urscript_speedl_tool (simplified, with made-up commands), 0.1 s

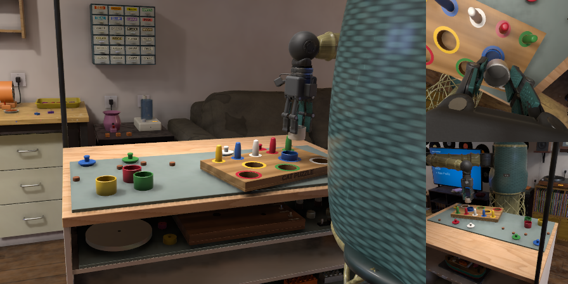R 257 240 1202, -1 100 0, 81 1 59, 47. Camera 380, 1 24 97, 100 -2 0

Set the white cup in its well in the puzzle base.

speedl(in_tool([-0.154, 0.119, 0.079, 0.00, -0.01, 0.08]), a=5)
rq_move(171)
